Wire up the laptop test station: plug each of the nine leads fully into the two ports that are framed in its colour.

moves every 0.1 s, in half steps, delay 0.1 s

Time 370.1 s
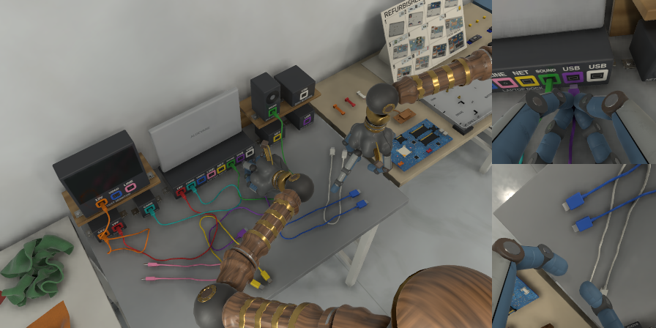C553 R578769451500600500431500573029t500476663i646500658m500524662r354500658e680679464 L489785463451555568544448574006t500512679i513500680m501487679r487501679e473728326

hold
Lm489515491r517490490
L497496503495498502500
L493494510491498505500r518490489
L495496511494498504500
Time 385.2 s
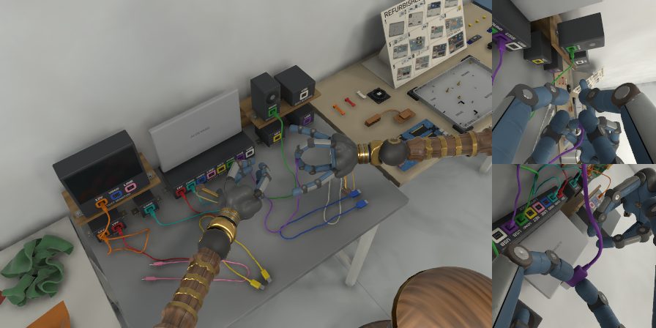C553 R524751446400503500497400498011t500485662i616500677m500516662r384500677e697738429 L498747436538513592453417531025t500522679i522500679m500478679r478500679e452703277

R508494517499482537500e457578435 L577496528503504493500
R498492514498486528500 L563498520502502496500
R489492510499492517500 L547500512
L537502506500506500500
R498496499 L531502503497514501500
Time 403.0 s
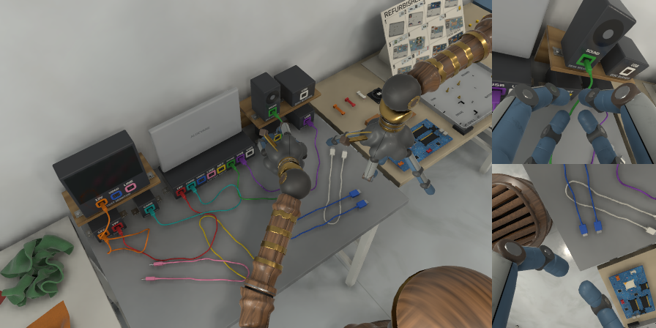C553 R574738421501600500559500581026t500478663i646500657m500523662r355500659e666654467 L510754467491540591516410541025t500522679i521500678m500478678r478500678e486749306

R406534431501494503500 L418466433515506476500
R406534431499494502500 L417464430512506477500
R409534430499492502500 L417462432512506479500
R410534433501492503500 L416462434508504482500
R407536434501492503500 L414460433505502485500e449410424
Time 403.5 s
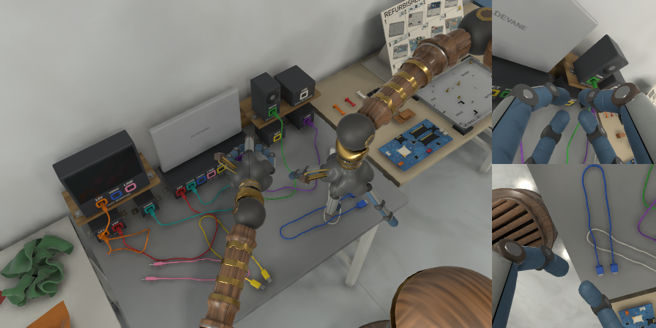C553 R548747402501600500553500584026t500478663i646500657m500523662r355500659e629661464 L489743449503528596498404528025t500522679i522500679m500478679r478500679e468732279

R410538433499492502500 L415460431501500487500
R411538436499492502500 L414460433499498488500
R411540436501494503500 L418460434499498488500
R413540439500494504500e408540441 L419460437499498488500
R417542441500494504500 L420464438499498487500
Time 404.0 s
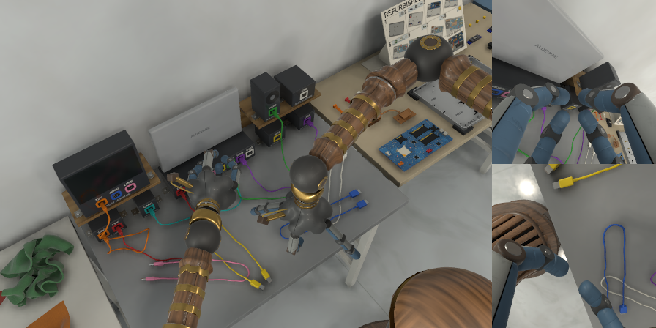C553 R522759383502600500547499588026t500478663i646500657m500523662r355500659e598669450 L465733430505525597485404526025t500522679i522500679m500478679r478500679e457704258

R420544444 L421464441499496487500
R425546447499498502500 L425464442499496488500
R434546453 L434468446499498488500
R448544464500500504500 L445474456500498491500
R468538479 L459480469500498496500
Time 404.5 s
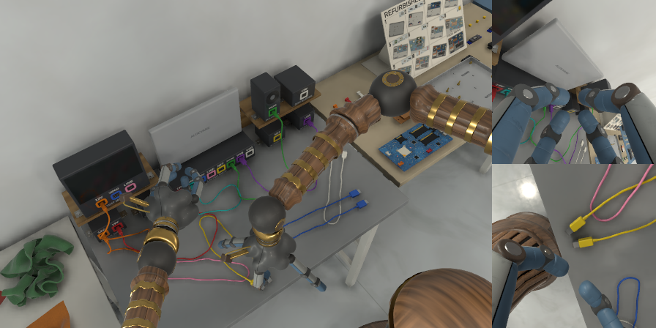C553 R500772367502600500545499590026t500478663i646500657m500523662r355500659e577679432 L443724413505525597472407525025t500522679i522500679m500478679r478500679e452668249

R484528491 L476486480
R496512500 L493492492500500500500
hold
hold
hold
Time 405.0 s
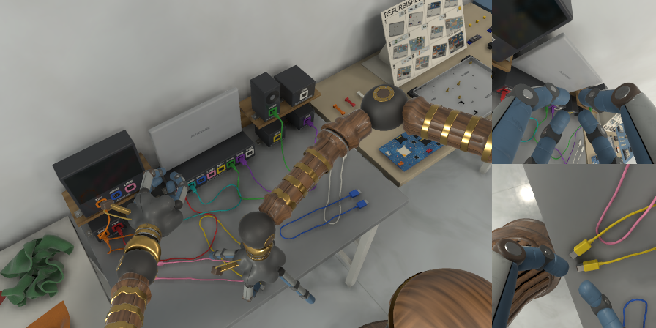C553 R495778364500600500545500589026t500478663i646500657m500523662r355500659e573682428 L436721408505525597470408525025t500522679i522500679m500478679r478500679e452658248

hold
hold
R505498502 L506498501
L508498501
hold
hold
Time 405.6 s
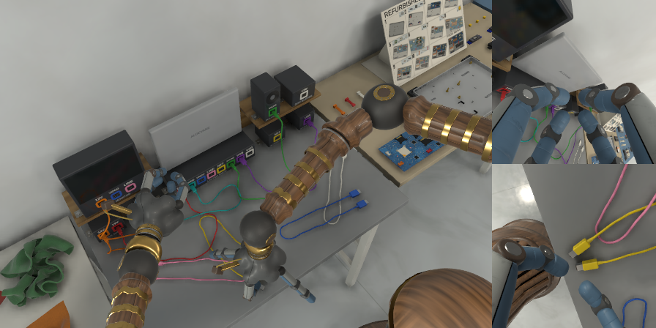C553 R495778364500600500545500589026t500478663i646500657m500523662r355500659e574682428 L437721409505525597470408525025t500522679i522500679m500478679r478500679e452658248

hold
R482514510500506500500
R465534519500512500500
R463550519500510500500
R470556513
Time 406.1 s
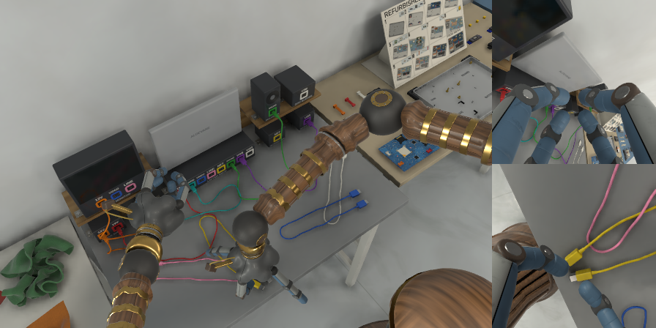C553 R489785367501600500550500587026t500478663i646500657m500523662r355500659e572686424 L437721409505525597470408525025t500522679i522500679m500478679r478500679e452658248

R483548508
R497538503
R502526501
R507518499
R514508493
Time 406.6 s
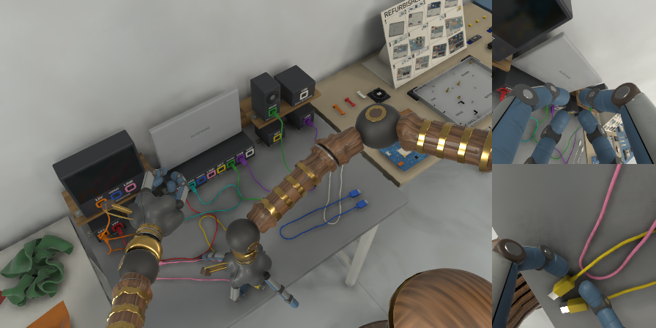C553 R486795369500600500550500586026t500478663i646500657m500523662r355500659e570691421 L437721409505525597470408525025t500522679i522500679m500478679r478500679e452658248

R522502490
R525500489
R524500491
R516500494t500499501
R508500497
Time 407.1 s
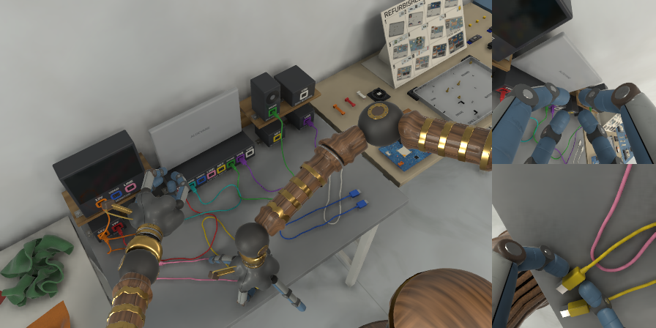C553 R491796366500600500550500586025t500478662i646500657m500523662r355500659e572692423 L437721409505525597470408525025t500522679i522500679m500478679r478500679e452658248

hold
Rt500502501m500498501
Rt500504500m500496500
Rt500505500m500495500
Rt500505500m500495500
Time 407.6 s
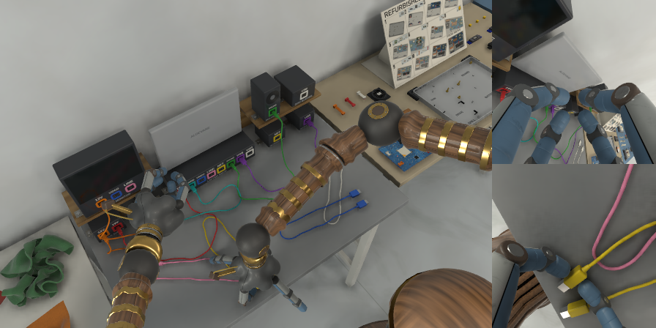C553 R492796366500600500550500586020t500481663i646500657m500520663r355500659e573692424 L437721409505525597470408525025t500522679i522500679m500478679r478500679e452658248

Rt500504500m500495500
Rt500504500m500496500
Rt500501500m500499500
Rt500503498i497500503m500495497r501500500
Rt500505496i493500506m500492494r505500504
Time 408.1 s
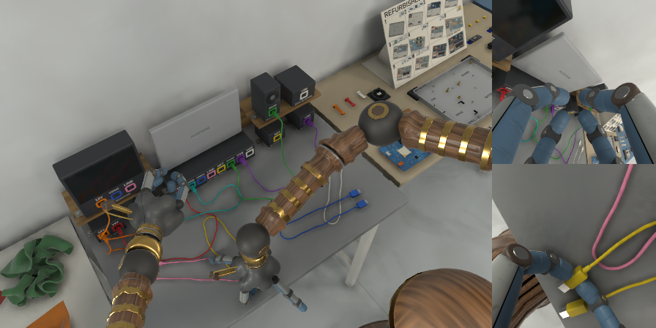C553 R492796366500600500550500586012t500485663i645500658m500516663r356500660e573692424 L437721409505525597470408525025t500522679i522500679m500478679r478500679e452658248

Rt500506496i492500506m500490494r508500507
Ri492500506r507500505
Ri492500506r506500504
Ri492500506r505500503
Ri492500506r508500505
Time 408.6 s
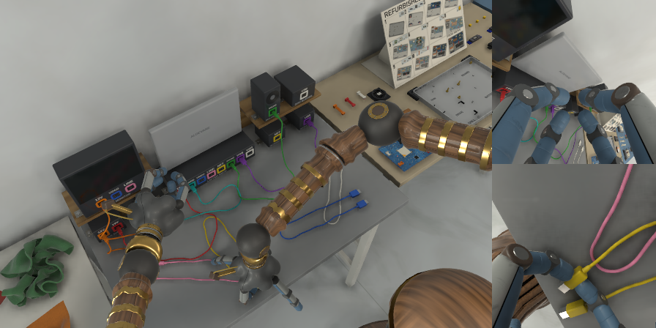C553 R492796366499600501550500586010t500486662i639500663m500515662r368500669e573692424 L437721409505525597470408525025t500522679i522500679m500478679r478500679e452658248

Ri492500506r508500505
Rr508500505
hold
R505494498i492500506
R505486498
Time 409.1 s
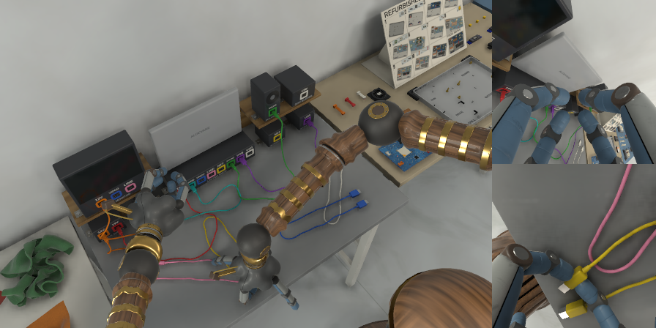C553 R492795366499600501550500587010t500486662i637500665m500515662r378500675e573691424 L437721409505525597470408525025t500522679i522500679m500478679r478500679e452658248

R503480499i492500505r501500500
R502476501i492500505
R502468501i492500505r501500500
R503460499i492500505r503500501
R503454499i492500504r504500501
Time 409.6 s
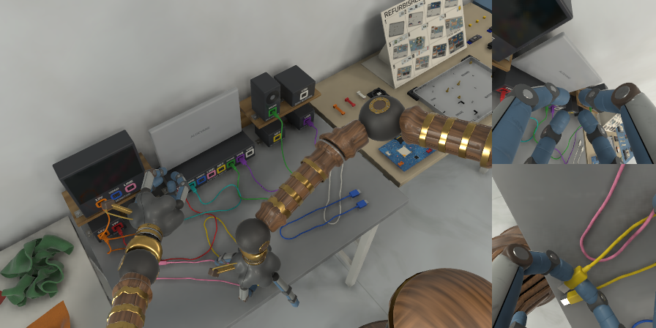C553 R492789366500600500550500587010t500486662i625500672m500515662r379500675e573689425 L437721409505525597470408525025t500522679i522500679m500478679r478500679e452658248

R503456499e497488501
R502464501i496500502r503500501
R502476501i496500502
R503488499
hold
